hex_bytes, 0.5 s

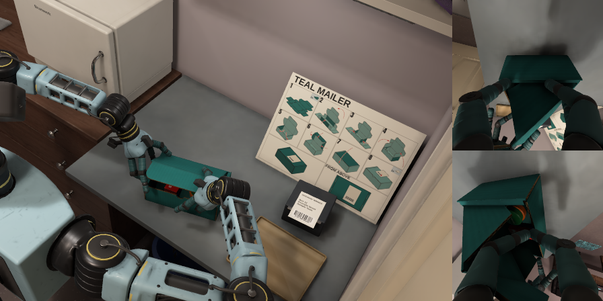R 12 1040 771, -36 77 53, -49 32 -81, 0, tips 19 -3 126, 19 9 131, -19 66 131, -19 -69 130. L -112 1046 853, 46 88 -14, 30 0 95, 51, tips 18 34 129, 19 -34 130, -19 -84 121, -19 67 131. Base. Camera 1139, 7 74 67, 100 -9 0

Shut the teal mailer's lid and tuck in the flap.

57B8D396994F8C09C5FFF800800800800800800800800800800800800A3A9026CB91F7F69F9A9280D7BE83380085C8118008008008007F4807800800800
